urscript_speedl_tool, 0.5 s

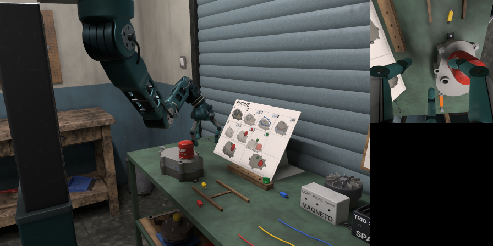R 61 371 1211, 0 100 1, -99 0 16, 88, tips 0 -54 152, 42 24 153, -47 27 152. Base. Camera 520, -1 24 97, 100 5 0

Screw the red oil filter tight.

speedl(in_tool([0.045, 0.034, 0.001, 0.00, 0.00, 0.00]), a=5)
rq_move(74)
set_thumb([0.000, 0.000, 0.000])
set_index([0.008, 0.005, -0.003])
set_middle([0.000, 0.000, 0.000])
set_base([-0.001, 0.000, 0.004])
